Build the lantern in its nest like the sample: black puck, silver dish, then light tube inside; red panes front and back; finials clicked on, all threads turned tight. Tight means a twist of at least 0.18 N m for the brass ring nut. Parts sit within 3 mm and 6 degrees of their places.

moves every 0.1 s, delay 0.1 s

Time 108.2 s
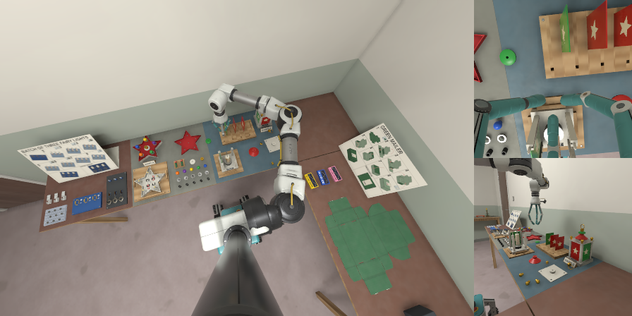C569 R477733392500600499592499461024t500482700i516509699m484509700e558650356

R505523564501528500500
R504524558502525500500
R502526541502518500500
R501524524502511500500
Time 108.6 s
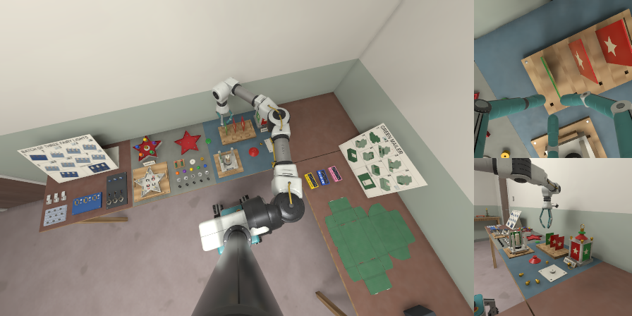C569 R478741413500600499576499435024t500482700i516509699m484509700e548656357

R500517509
R500508502
hold
hold
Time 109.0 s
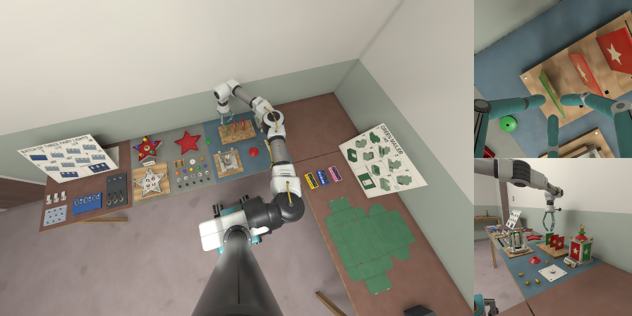C569 R479747418500600500571500430024t500482700i516509699m484509700e543660356

hold
R499508498
R498516498
R498522498
R498521499
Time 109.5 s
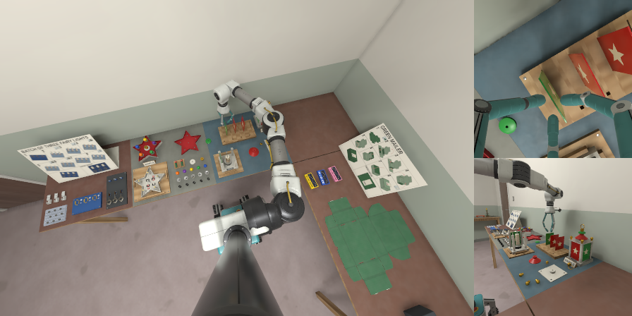C569 R478750418500600500571500430024t500482700i516509699m484509700e542662356

R499514499
hold
hold
hold
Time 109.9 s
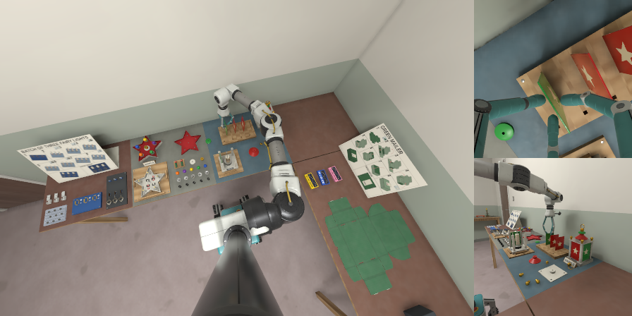C569 R478755418500600500571500430024t500482700i516509699m484509700e541665356

Rt500503500i498499500m503498500
Rt500505500i496498500m505497500
Rt500505500i496498500
Rt500505500i496498500m505497500
Rt500505500i496497500m505497500
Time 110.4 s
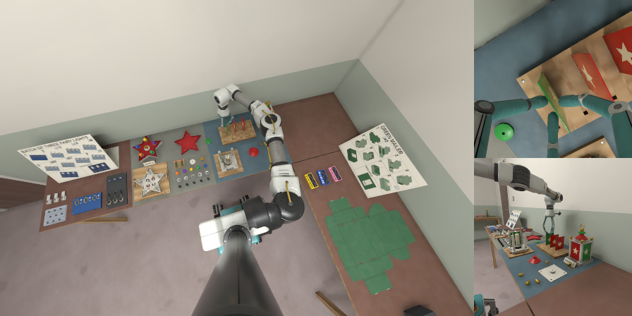C569 R478755418500600500571500430015t500486700i512508699m488507700e541665356

Rt500505500m505497500
Rt500505500i496497500m505497500
Rt500505500i496498500m505497500
Rt500502499i499499499m502499499
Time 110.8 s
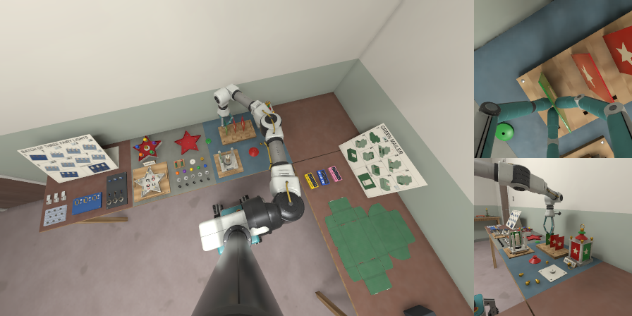C569 R478755418500600500571500430004t500492700i509505699m494503700e541665356

Rt500508497i490494496m510494495
Rt500514493i481489491m519489490
Rt500518491i476487488m524486487
Rm523487488
Rt500517493
Ri478487489
hold
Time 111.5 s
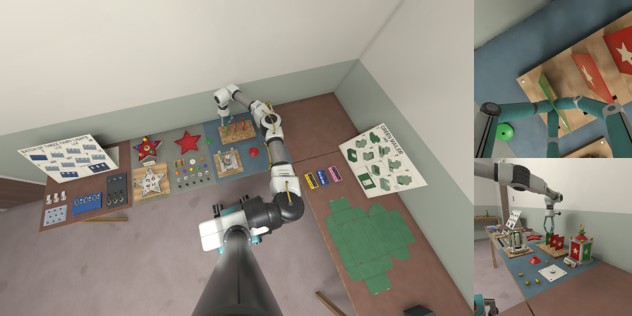C569 R478755418500600500571500430000t500496698i507504699m496502699e541665356

hold
R500487498
R500473498
R501453494
R502441488
R505436476
